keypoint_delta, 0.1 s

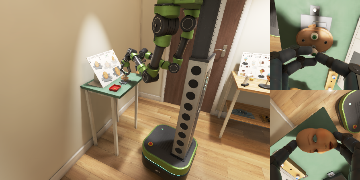R 52 534 1492, 1 100 0, 56 -1 -83, 71, tips 0 -45 145, 12 44 147, -12 43 147. L -88 508 1325, 0 100 0, -90 0 44, 0, tips 0 9 130, 12 -13 131, -12 -3 129. Base. Camera 1381, 1 46 89, 100 -1 0

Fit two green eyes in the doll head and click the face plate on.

R500500500508500488492500512t500526495i500478497m500479497 L500506501t500494497i500507496m500502499 B500500500
